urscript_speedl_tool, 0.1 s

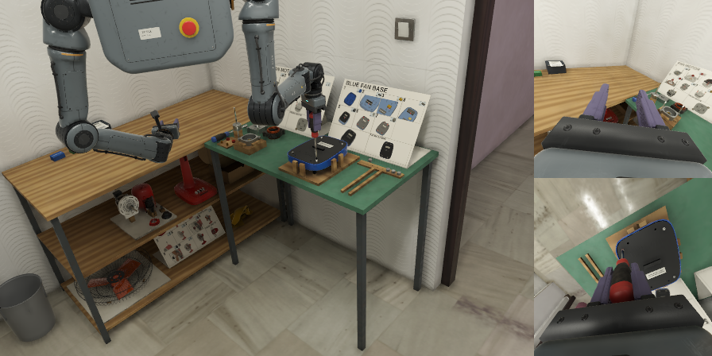R 105 702 1549, -1 100 0, -46 0 89, 30. L -465 662 1622, -6 6 100, 100 0 6, 50. Base. Camera 933, -6 51 86, 99 11 0

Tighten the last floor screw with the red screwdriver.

speedl(in_tool([0.009, -0.004, 0.001, 0.01, 0.01, 2.07]), a=5) # right
rq_move(254) # right
speedl(in_tool([0.000, 0.000, 0.000, 0.00, 0.00, 0.00]), a=5) # left
rq_move(120) # left
set_base([0.000, 0.000, 0.00])
